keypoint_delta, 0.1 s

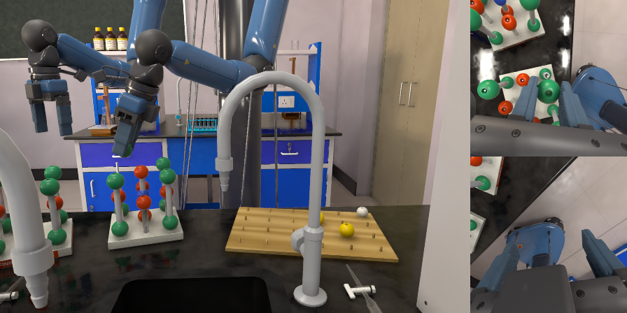R -463 133 846, 0 100 0, -86 0 50, 94. L -248 156 727, -37 93 4, 10 0 100, 32. Base. Camera 1135, 0 24 97, 100 1 0

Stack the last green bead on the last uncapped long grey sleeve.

R500500500 L482502500500501497500501506 B500500500
